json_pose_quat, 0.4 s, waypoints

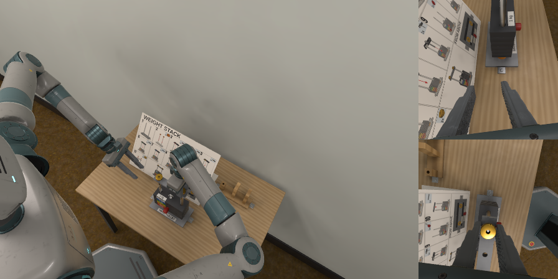R 480 43 1016, 0 0 -100, -91 -41 0, 27. L 392 290 863, 35 -50 -79, -82 -57 0, 48. Base. Camera 236 -337 2047, 38 42 -83, 82 -56 9
{"right": {"position": [0.480, 0.043, 1.016], "rotation": [0.002, -0.840, 0.543, 0.000], "gripper": 0.027}, "left": {"position": [0.392, 0.290, 0.863], "rotation": [0.151, 0.839, -0.438, 0.286], "gripper": 0.048}, "base": [0.000, 0.000, 0.000]}

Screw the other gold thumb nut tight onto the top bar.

{"right": {"position": [0.479, 0.043, 1.016], "rotation": [0.001, -0.840, 0.543, 0.000], "gripper": 0.056}, "left": {"position": [0.391, 0.289, 0.863]}}
